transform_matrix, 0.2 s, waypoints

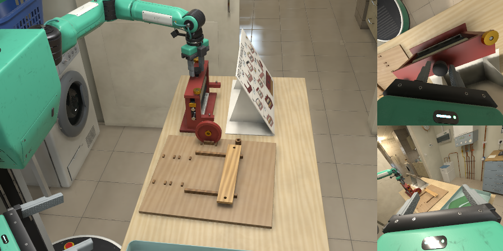R 430 -426 446, 69 71 -16, 70 -70 -11, 110. L 515 549 206, 0 0 -100, 57 82 0, 46. Base. Camera 737 -846 984, -15 79 -60, 99 14 -7
right matrix: 0.195 0.701 0.686 0.430 0.037 -0.705 0.709 -0.426 0.980 -0.113 -0.163 0.446; gripper: 0.110
left matrix: -0.822 0.570 0.000 0.515 0.570 0.822 0.002 0.549 0.001 0.002 -1.000 0.206; gripper: 0.046
base: 0.000 0.000 0.000

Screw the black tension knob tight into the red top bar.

right matrix: 0.194 0.701 0.687 0.430 0.037 -0.705 0.709 -0.427 0.980 -0.112 -0.162 0.445
left matrix: -0.408 0.913 -0.001 0.514 0.913 0.408 0.002 0.548 0.002 0.000 -1.000 0.206; gripper: 0.024
base: 0.000 -0.001 -0.001
